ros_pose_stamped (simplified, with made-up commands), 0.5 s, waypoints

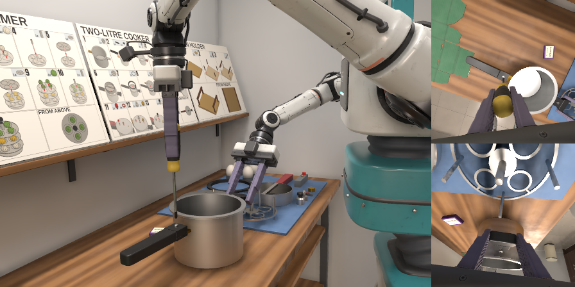R 396 -175 100, 22 67 -71, -95 31 0, 53. L 478 81 277, 0 0 -100, 28 -96 0, 29. Base. Camera 194 789 412, 26 -95 -16, -97 -26 -3
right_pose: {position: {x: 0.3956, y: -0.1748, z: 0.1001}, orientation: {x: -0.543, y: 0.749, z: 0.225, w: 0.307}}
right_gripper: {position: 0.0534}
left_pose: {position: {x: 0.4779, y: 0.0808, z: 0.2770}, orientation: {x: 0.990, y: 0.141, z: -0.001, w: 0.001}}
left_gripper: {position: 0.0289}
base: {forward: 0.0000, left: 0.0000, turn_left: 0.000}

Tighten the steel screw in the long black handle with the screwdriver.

right_pose: {position: {x: 0.3955, y: -0.1750, z: 0.1004}, orientation: {x: -0.543, y: 0.749, z: 0.225, w: 0.307}}
right_gripper: {position: 0.0434}
left_pose: {position: {x: 0.4777, y: 0.0799, z: 0.2768}, orientation: {x: 0.902, y: 0.432, z: 0.001, w: -0.002}}
left_gripper: {position: 0.0002}
